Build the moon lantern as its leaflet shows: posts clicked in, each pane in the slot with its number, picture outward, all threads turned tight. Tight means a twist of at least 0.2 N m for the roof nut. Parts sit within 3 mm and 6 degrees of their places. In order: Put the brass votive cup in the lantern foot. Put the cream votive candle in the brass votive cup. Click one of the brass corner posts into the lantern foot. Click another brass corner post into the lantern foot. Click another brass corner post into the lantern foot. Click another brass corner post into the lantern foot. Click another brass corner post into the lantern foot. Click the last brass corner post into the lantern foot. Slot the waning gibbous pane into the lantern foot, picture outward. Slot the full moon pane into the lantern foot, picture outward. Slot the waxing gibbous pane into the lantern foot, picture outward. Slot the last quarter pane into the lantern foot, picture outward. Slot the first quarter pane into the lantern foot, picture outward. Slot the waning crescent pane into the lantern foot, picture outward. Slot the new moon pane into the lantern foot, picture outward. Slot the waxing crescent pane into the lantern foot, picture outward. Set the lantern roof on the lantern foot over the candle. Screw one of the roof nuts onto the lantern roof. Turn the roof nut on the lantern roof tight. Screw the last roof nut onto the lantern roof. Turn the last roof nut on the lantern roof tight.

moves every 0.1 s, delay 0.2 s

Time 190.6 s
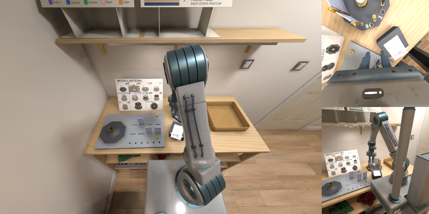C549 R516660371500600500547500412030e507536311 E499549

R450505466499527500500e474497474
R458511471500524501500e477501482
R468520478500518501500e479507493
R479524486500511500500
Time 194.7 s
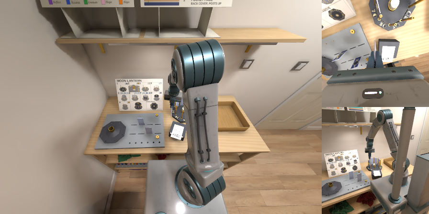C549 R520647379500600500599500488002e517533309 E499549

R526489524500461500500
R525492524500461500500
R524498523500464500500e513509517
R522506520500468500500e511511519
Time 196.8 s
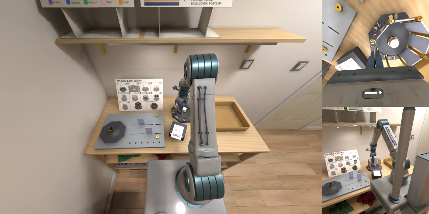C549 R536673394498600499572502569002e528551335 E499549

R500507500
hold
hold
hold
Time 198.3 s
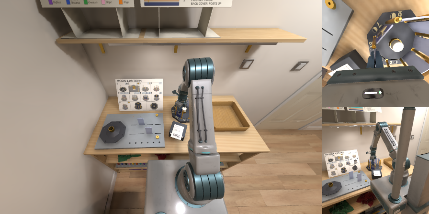C549 R536681394498600499572502569002e529555338 E499549

R499506499500500500500
R499504499
R500502499
hold
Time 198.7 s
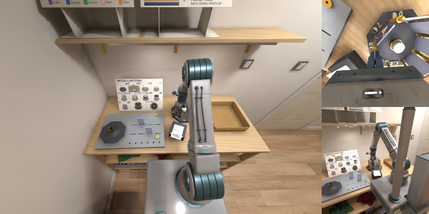C549 R536684394499600500572501569002e528556339 E499549

hold
R500500499499500500510
R500500499499500500508
R500500500
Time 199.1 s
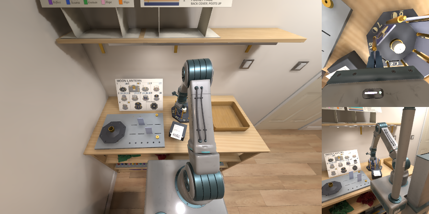C549 R536684394499600500572501569003e528556339 E499549

R500500501500500500500
R500498500
R500493500
R500485500
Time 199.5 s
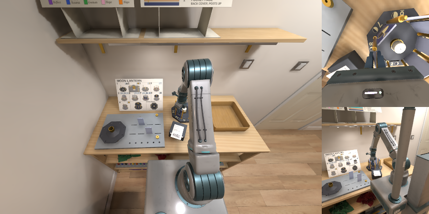C549 R536684394499600499572501569010e528556339 E499549

R500477500
R498465498500499500514
R494452495500498500500
R482452487500494500514
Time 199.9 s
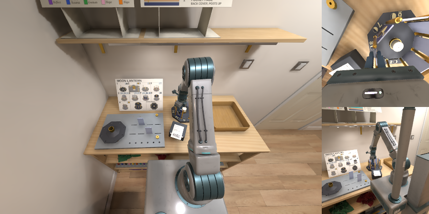C549 R536677394499600499572501569010e528551334 E499549

R465466476500487500500e485474468
R451483467499482500500
R446494463499480500500
R446499462499480500500
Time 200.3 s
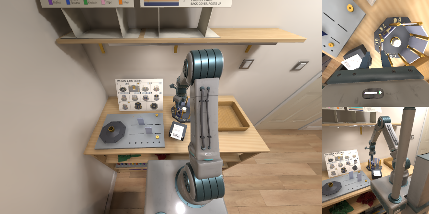C549 R523660385499600500560501580030e523540322 E499549

R446501462499479500500
R445501463500479500500
R445501463500479500500
R446502463500480500500
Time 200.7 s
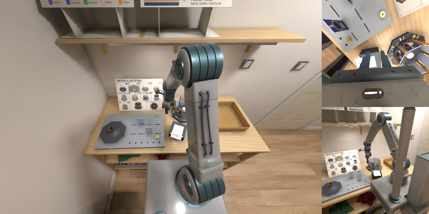C549 R504660372500600499537501593030e516536313 E499549

R449505465499481500500
R456511469499484500500
R466520477500487500500
R478524485500492500500
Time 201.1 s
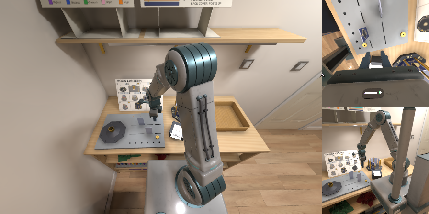C549 R482661358500600499510501600030e509535309 E499549

R490524493500496500500
R497517498
R500508500
hold
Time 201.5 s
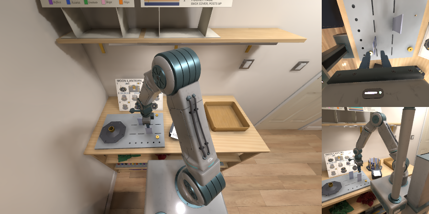C549 R474671352501600499499501600030e503539313 E499549

hold
R499509501
R498519502500500501500
R498525502
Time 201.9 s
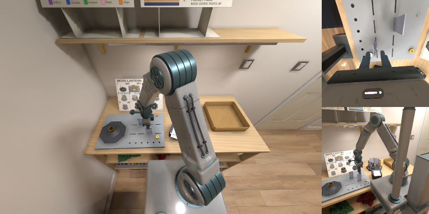C549 R474672353500600499499501600030e502540314 E499549

R499524501
R500520499
R500515500501499500500
R501509500
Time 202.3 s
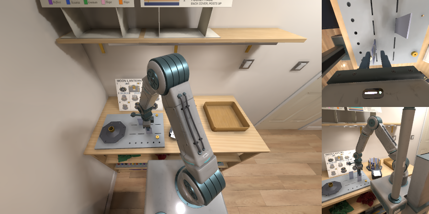C549 R473681353500600499499501600030e498546320 E499549

R501503500500500500500
hold
R500499500500500500470
hold
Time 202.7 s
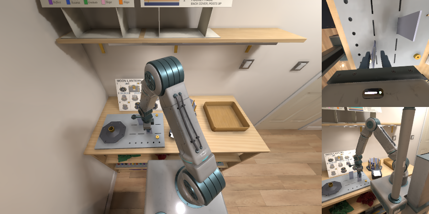C549 R473684353500600499499501600030e498547321 E499549

hold
R500500500
hold
hold
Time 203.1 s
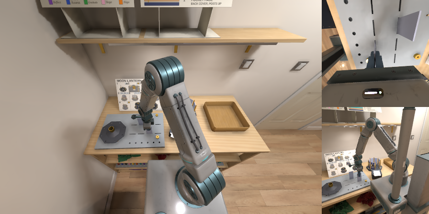C549 R473684353500600499499501600002e498547321 E499549

R500487500e503492491
R501471500500502500500e509483482
R506454502500508500500e518474474
R514447506500516501500e524472470
R523453511500526501500
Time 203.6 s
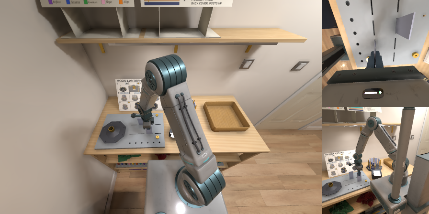C549 R474677353500600499501501600002e501541315 E499549

R530465514500534500500
R533477515499538500500
R533483516500539500500
R533487516500539500500
